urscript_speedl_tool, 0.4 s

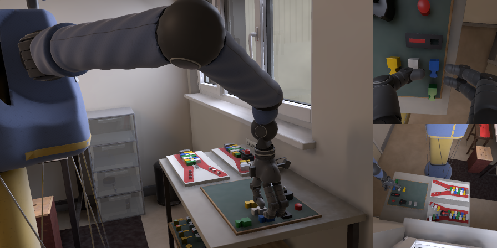R 210 494 925, 0 100 0, 26 0 -97, 39, tips 0 -32 158, 15 30 160, -15 30 160. Camera 537, -2 21 98, 100 7 0

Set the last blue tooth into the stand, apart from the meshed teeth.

speedl(in_tool([0.000, -0.005, 0.008, 0.00, 0.00, 0.00]), a=5)
rq_move(193)
set_thumb([0.000, 0.006, 0.000])
set_index([0.000, -0.004, 0.000])
set_middle([0.000, -0.005, 0.000])
